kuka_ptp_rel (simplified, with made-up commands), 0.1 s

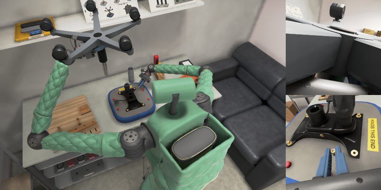R joints 63 52 -79 91 -49 63 -85, 773 -202 906, -19 82 -54, 98 22 0, 9. L joints 81 55 -32 121 143 -44 -19, 531 147 1635, -4 -100 7, -100 4 0, 49. Torso joints 733. Base. Camera -407 455 2251, 58 -34 -74, -53 -85 -3

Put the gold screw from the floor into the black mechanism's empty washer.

R: PTP_REL {A1 -0.14, A2 -0.71, A3 -0.02, A4 -0.71, A5 -0.16, A6 -0.09, A7 -0.14}
R: GRIP(6.7)
L: GRIP(39.5)
